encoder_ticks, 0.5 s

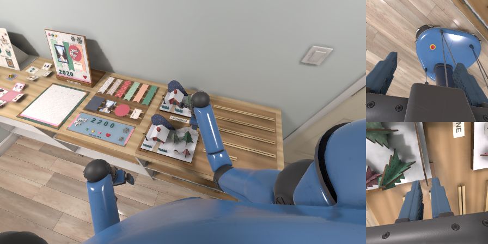R joints -5 12 106 0 -114 125, 503 -173 138, 7 1 -100, 87 -49 6, 18. L joints 5 -20 132 0 -112 -4, 299 232 98, 0 -1 -100, 0 -100 1, 94. Torso joints 728. Base. Camera 99 -15 841, 53 -12 -84, -22 -98 0
1986,2183,3254,2052,754,3472,18,2100,1821,3546,2052,776,1998,94,728,0,0,2048

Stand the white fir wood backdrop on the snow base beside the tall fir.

2140,2087,3298,2050,767,3317,60,2100,1821,3546,2052,777,1997,94,728,0,0,2048
